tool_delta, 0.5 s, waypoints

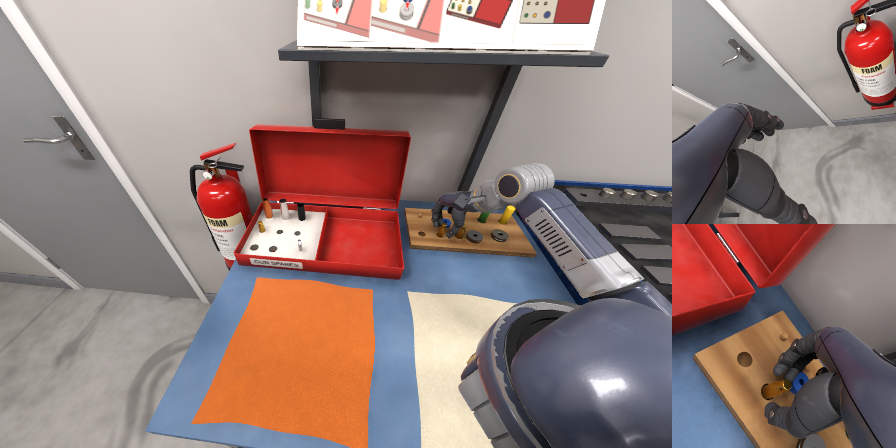R 292 456 489, 0 100 0, -32 0 95, 30, tips 15 24 125, 24 69 125, 7 70 125, -10 40 66, -22 39 59. L -480 175 209, 0 100 0, 41 0 -91, 96, tips 15 12 123, 21 -106 124, 4 -106 125, -13 -107 122, -28 -104 102. Base. Head -24 42. Camera 1353, 0 67 74, 100 0 0

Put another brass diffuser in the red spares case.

R500500500500500500486t500508500i500493500m500493500r500500500l501500500 L500500500 B500500500
